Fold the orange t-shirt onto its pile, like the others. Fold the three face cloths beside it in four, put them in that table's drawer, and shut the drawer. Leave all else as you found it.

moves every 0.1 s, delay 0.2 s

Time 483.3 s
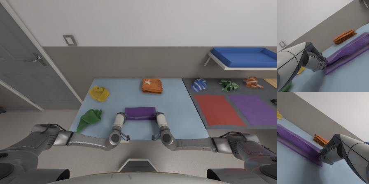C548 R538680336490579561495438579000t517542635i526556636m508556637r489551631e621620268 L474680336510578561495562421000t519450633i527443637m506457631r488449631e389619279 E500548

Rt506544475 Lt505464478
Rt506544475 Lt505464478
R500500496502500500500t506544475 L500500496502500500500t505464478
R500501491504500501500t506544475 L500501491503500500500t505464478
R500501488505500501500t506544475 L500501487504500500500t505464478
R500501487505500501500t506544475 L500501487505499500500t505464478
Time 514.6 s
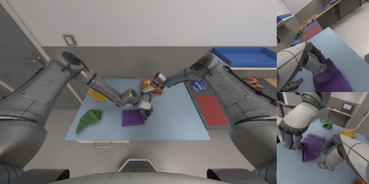C548 R519662361503593464400501493036t514525634i525577635m507577635r489577631e578561328 L516662330502600494400501493004t518456632i524437635m507435636r489439632e425555328 E500548

Lt501487495
Lt501487495
Lt501487495
Lt501487495
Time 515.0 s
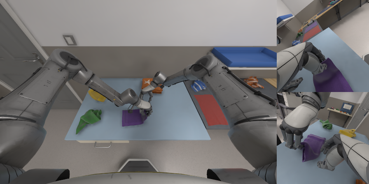C548 R518661361503593463400500493036t514525634i525577635m507577635r489577631e578561328 L516662330502600494400502493004t518456632i524437635m507435636r489439632e424555328 E500548

R500499499500501500500t500499500i499501500m500501500r500501500 Lt501487495
R503499499499504500500 Lt501487495
R507498499497508501500i500501500e510506497 Lt501487495
R510498498496512501500e521511494 Lt501487495
R512498497495514502500e527513491 Lt501487495
R513498497495515502500e526510491 Lt501487495
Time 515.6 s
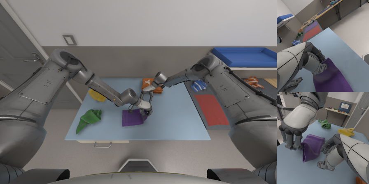C548 R520661361500592461400499499037t514524634i525578635m507577635r489578631e580561327 L516662330502600494400502493004t518456632i524437635m507435636r489439632e424555328 E500548

R512498497495516502500e525509491 Lt501487495
R509499496495516502500e522505491 Lt501487495
R508500496495516503500 Lt501487495
R507500495496516503500 Lt501487495
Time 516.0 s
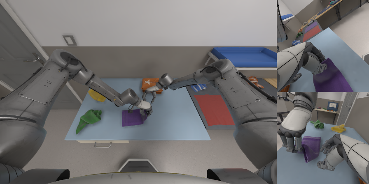C548 R524661360487588455403498523038t514524634i525578635m507578635r489578631e595564323 L515662330502600494400502493004t518456632i524437635m507435636r489439632e424555328 E500548

R507501494496516504500 Lt501487495
R507500493497516504500 Lt501487495
R506502492497516504500 Lt501487495
R505503492498516504500 Lt501487495
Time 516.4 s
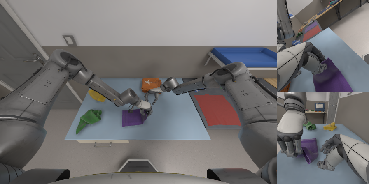C548 R527661358474585454410496543038t514524634i525578635m507578635r489578631e603565319 L515662330502600494400502493004t518456632i524437635m507435636r489439632e424555328 E500548

R504504491498516505500 Lt501487495
R504504490497516505500 Lt501487495
R503504490497517504500 Lt501487495
R501503489499517504500 Lt501487495
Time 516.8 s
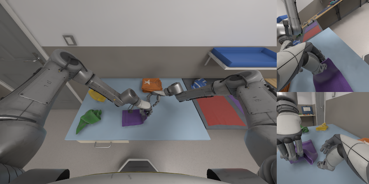C548 R529662355457581460425492565038t514524634i525578635m507578635r489578631e617572309 L515662330502600494400502493004t518456632i524437635m507435636r489439632e424555328 E500548

R500503487501516505500 Lt501487495
R499503486501516506500 Lt501487495
R499503486501516505500 Lt501487495
R498504488502515505500 Lt501487495
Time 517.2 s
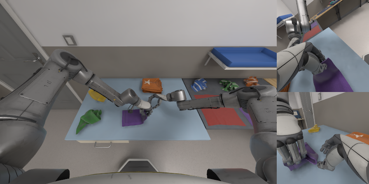C548 R529664352445577469441490580038t514524634i525578635m507578635r489578631e625580299 L515662330502600494400502493004t518456632i524437635m507435636r489439632e424555328 E500548

R497506491502513504500 Lt501487495
R493510493501509503500 Lt501487495
R487512495 Lt501487495
R486512497 Lt501487495
